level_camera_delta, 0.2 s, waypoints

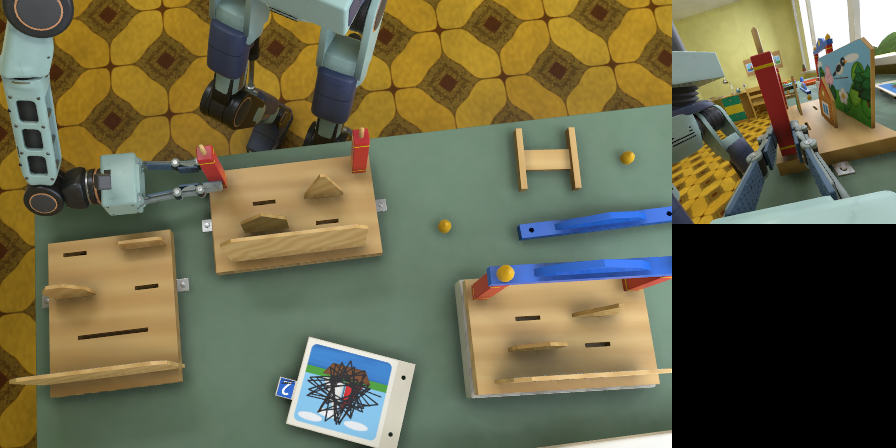R -225 1128 380, 99 7 12, 12 -1 -99, 25. Camera 1194, 0 97 25, 100 0 0

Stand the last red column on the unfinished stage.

R500504500500500500475
